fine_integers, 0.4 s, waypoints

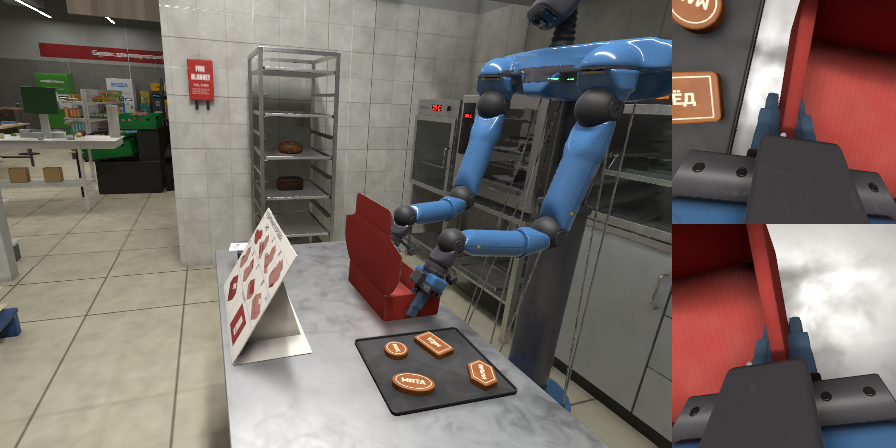R 599 -54 848, 48 1 -88, 3 -100 0, 13. L 589 201 849, 49 2 -87, 3 -100 0, 13. Base. Camera 1104 1058 1398, -30 -91 -30, -95 30 4
59854,-5404,84850,-30374,-471,-7779,1337,58924,20080,84879,-30277,-505,-7985,1332,0,0,0

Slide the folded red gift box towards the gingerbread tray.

59815,-5407,84845,-30325,-555,-7902,16,58949,19999,84871,-30305,-511,-7883,37,1363,-14,-43
